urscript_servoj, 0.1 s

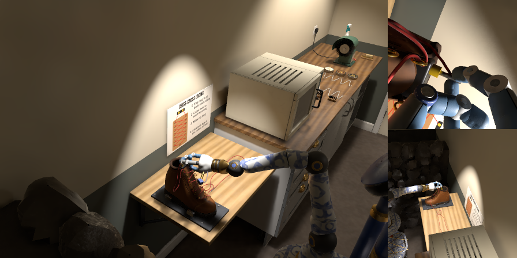R joints 48 22 64 103 38 -18 -47, 720 47 1058, 97 10 -20, 21 -11 97, 15, tips 0 27 100, 8 4 147, -9 4 147. Torso joints 329. Base. Camera 121 1125 2038, 38 -75 -54, -87 -48 5
servoj([0.8383, 0.3879, 1.1101, 1.7892, 0.6608, -0.3152, -0.8195])
rq_move(228)
set_thumb([0.000, 0.027, 0.100])
set_index([0.008, 0.004, 0.147])
set_middle([-0.009, 0.004, 0.147])
set_torso([0.329])
set_base([0.000, 0.000, 0.0000])

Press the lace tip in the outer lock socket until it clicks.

servoj([0.8377, 0.3907, 1.1104, 1.7906, 0.6590, -0.3172, -0.8192])
rq_move(255)
set_index([-0.002, 0.002, 0.142])
set_middle([0.001, 0.001, 0.142])
